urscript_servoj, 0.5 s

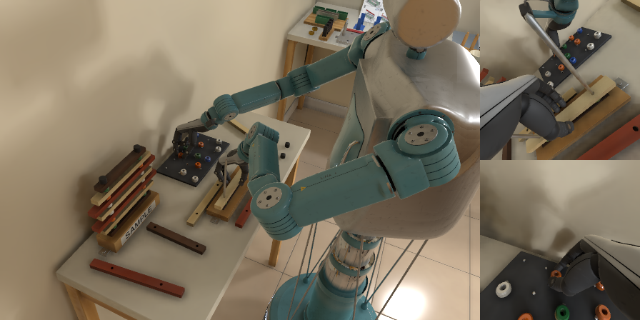R joints 41 29 -53 72 24 -39 76, 606 -180 22, 19 46 -87, 93 -38 0, 5, tips 16 32 124, 16 61 125, 7 44 66. L joints 60 12 -89 97 30 -76 71, 409 -43 58, -13 2 -99, -94 31 13, 31, tips 15 -24 124, 21 -70 125, 4 -70 125. Torso joints 419. Camera 353 841 892, 4 -76 -65, -99 -10 6
servoj([0.7213, 0.5085, -0.9246, 1.2591, 0.4212, -0.6834, 1.3253]) # right
rq_move(241) # right
set_thumb([0.016, 0.032, 0.124]) # right
set_index([0.016, 0.061, 0.125]) # right
set_middle([0.007, 0.044, 0.066]) # right
servoj([1.0551, 0.2116, -1.5484, 1.6990, 0.5238, -1.3340, 1.2415]) # left
rq_move(174) # left
set_thumb([0.015, -0.024, 0.124]) # left
set_index([0.021, -0.070, 0.125]) # left
set_middle([0.004, -0.070, 0.125]) # left
set_torso([0.419])

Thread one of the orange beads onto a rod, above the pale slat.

servoj([0.7232, 0.5513, -0.8996, 1.4311, 0.4122, -0.8229, 1.3654]) # right
rq_move(255) # right
set_thumb([0.016, 0.037, 0.123]) # right
set_index([0.016, 0.056, 0.124]) # right
set_middle([0.007, 0.045, 0.066]) # right
servoj([1.1677, 0.2864, -1.4646, 1.9729, 0.6330, -1.5395, 1.2831]) # left
rq_move(166) # left
set_thumb([0.015, -0.022, 0.125]) # left
set_index([0.021, -0.072, 0.125]) # left
set_middle([0.004, -0.071, 0.125]) # left
